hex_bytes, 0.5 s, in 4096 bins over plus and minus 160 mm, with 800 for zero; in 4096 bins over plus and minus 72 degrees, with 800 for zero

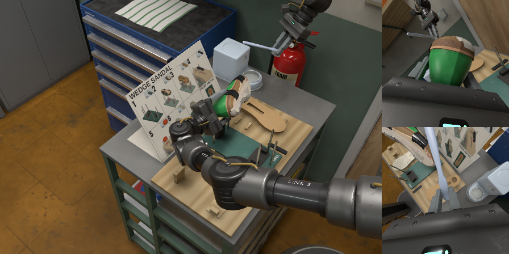R 315 776 1080, -51 84 -17, -40 -5 91, 17. L 119 837 860, 72 1 69, 40 81 -43, 74. Base. Camera 1096, 0 74 67, 100 0 0

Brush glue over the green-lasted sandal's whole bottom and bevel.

CE957D8A48457749B2FFB800800800800800800689800800800
